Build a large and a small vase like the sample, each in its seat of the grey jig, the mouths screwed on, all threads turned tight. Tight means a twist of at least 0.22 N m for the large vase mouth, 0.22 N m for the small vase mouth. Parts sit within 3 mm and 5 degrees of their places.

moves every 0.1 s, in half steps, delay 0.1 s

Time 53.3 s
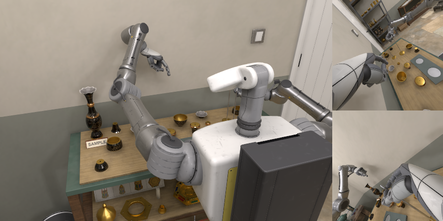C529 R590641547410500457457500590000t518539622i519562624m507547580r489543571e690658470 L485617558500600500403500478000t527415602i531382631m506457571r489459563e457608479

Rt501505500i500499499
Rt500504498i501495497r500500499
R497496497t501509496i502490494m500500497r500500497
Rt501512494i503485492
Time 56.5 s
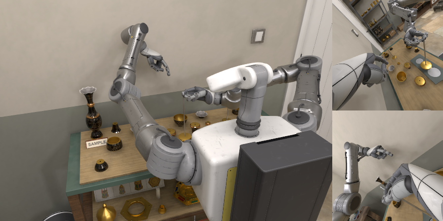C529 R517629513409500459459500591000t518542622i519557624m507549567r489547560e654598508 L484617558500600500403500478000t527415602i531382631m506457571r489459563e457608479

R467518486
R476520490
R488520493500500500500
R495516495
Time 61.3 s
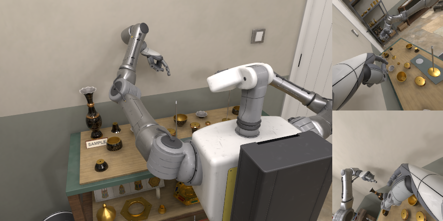C529 R567619551410501457457500590012t516531622i518571624m507547580r489543571e682643487 L485617557500600500403500478000t527415602i531382631m506457571r489459563e457608479

R576512566
R576526564e477526515
R572538559
R567548556
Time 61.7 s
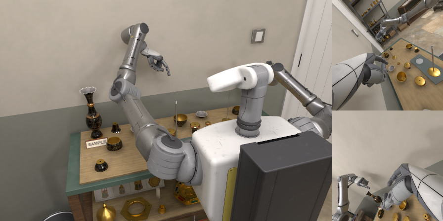C529 R585624566410500457457500590012t516531622i518571624m507547580r489543571e679650488 L485617558500600500403500478000t527415602i531382631m506457571r489459563e457608479

R560562552
R555572547
R542580540
R527582530
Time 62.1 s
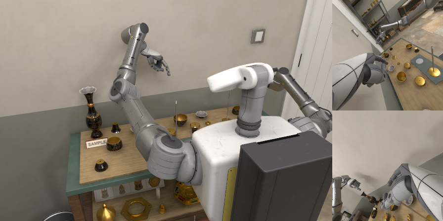C529 R599639577410500457457500590012t516531622i518571624m507547580r489543571e674656491 L485617558500600500403500478000t527415602i531382631m506457571r489459563e457608479

R504568513
R481544497e485516504
R476520490
R487504491
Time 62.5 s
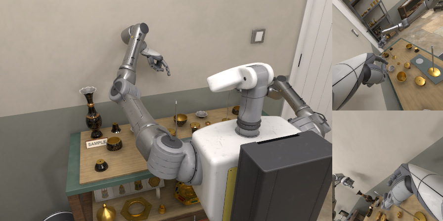C529 R599652580410499457457500590012t516531622i518571624m507547580r489543571e669662492 L485617558500600500403500478000t527415602i531382631m506457571r489459563e457608479

hold
hold
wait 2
R497496497
R495496497
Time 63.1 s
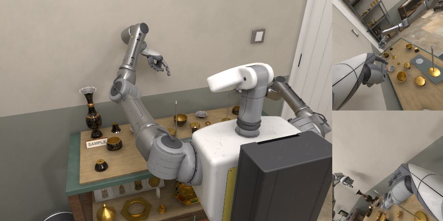C529 R598652580410500457457500590012t516531622i518571624m507547580r489543571e669662492 L485617558500600500403500478000t527415602i531382631m506457571r489459563e457608479

hold
R497496497
R499496496
hold
R496498495
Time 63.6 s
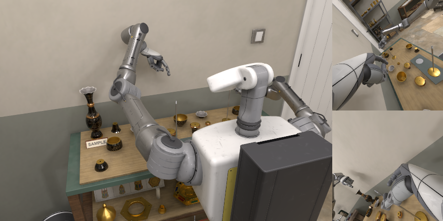C529 R598652580410500457457500590012t516531622i518571624m507547580r489543571e669662492 L485617557500600500403500478000t527415602i531382631m506457571r489459563e457608479

R482498488
R468498482
R461496480
R463496479
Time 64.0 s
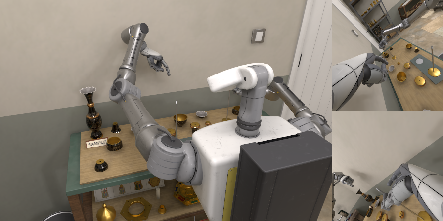C529 R593652577410500457457500590012t516531622i518571624m507547580r489543571e669663491 L485617557500600500403500478000t527415602i531382631m506457571r489459563e457608479

R470498483
R480498489t500502500i500498500
R490498492t501505500i501495500
Rt501505500
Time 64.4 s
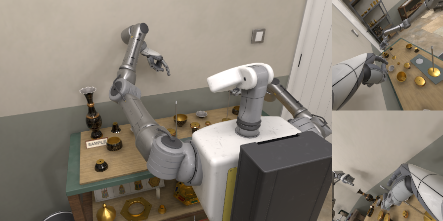C529 R588652575410500457457500590011t517531622i518570624m507547580r489543571e670665490 L485617557500600500403500478000t527415602i531382631m506457571r489459563e457608479

Rt501505500i501495500
Rt501505500i500495500
Rt501505500i500495500
Rt501505500i500495500
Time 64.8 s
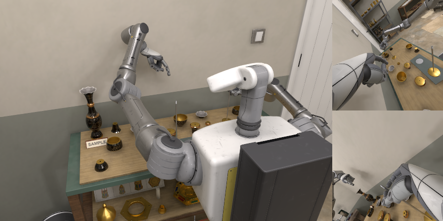C529 R588652575410500457457500590001t518538622i519564624m507547580r489543571e670665490 L485617557500600500403500478000t527415602i531382631m506457571r489459563e457608479

Rt501505500i501495500
Rt501505500i501495500
Rt500501499i500499499
Rt501505498i501495497m500500499r500500499
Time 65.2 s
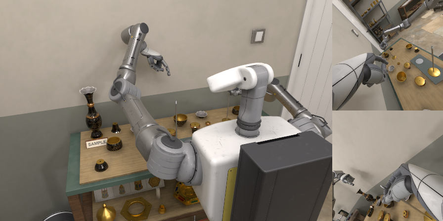C529 R588652575410500457457500590000t518542623i519560625m507547580r489543571e670665490 L485617557500600500403500478000t527415602i531382631m506457571r489459563e457608479

Rt501509496i502491494m500500497r500500497
Rt501512495i502489494m500500496
R497494497t501511495r500500497
R497486497t501511496i501490495m500500497r500500497
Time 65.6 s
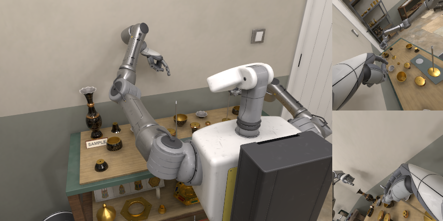C529 R588652575410500457457500590000t519544622i520558623m507547576r489543568e670665490 L485617558500600500403500478000t527415602i531382631m506457571r489459563e457608479

R499474496t501510496m500500497r500500497
R499462496500498500500t500508497i501493497m500500497r500501497
R493454491t501508496m500500497r500501497
R482450480500498500500t501509496i502492496m500500497
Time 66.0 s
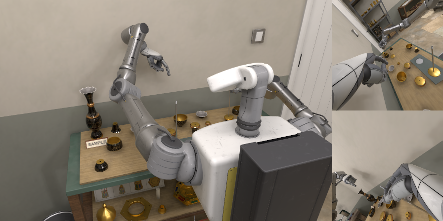C529 R587645574410500456456500590000t519544622i519558623m507547573r489544564e671662491 L485617558500600500403500478000t527415602i531382631m506457571r489459563e457608479

R472452466500496500500t500507497i501494497m500500497r500501498
R463462454500496500500t500504498i500497499m500501499r500501499e513484496
R455474444500496500500m500501501r500500501
R452482440500496500500
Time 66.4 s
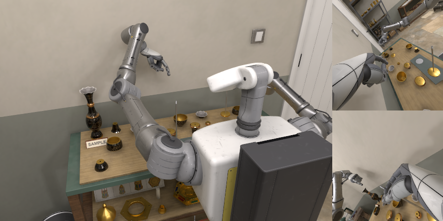C529 R581638567411500454454500589000t519544622i519559623m507547570r489545562e673659490 L485617558500600500403500478000t527415602i531382631m506457571r489459563e457608479

R451486441502494499500i501496498m500500502r500500502
R451488441t501506498i501495498
R451488441500496500500t501507497i501494497
R451490441500494500500t501508496i501493497m500500499r500500499
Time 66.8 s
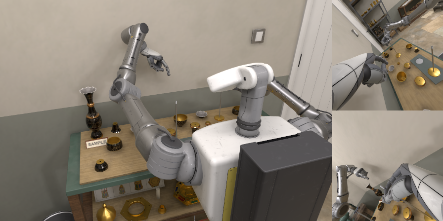C529 R569635553413500450450500587000t518543622i519559623m507547572r489545564e677658487 L485617558500600500403500478000t527415602i531382631m506457571r489459563e457608479

R451488441500494500500t501509496i501492497e503488503
R451490441500496500500t501510496i502492496m500501498
R451490441500496500500t501511496i502491496r500501498
R451492441500496500500t501512495i502491495m500501498
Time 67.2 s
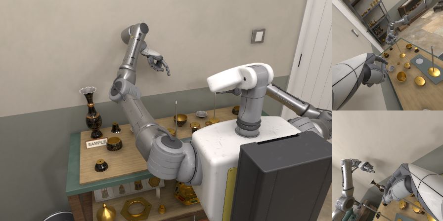C529 R560634542415500448448500585000t519544622i520558623m507548571r489545563e678656487 L485617558500600500403500478000t527415602i531382631m506457571r489459563e457608479

R451494441500496500500
R451500441500496500500
R453506442500496500500
R457512448502496499500
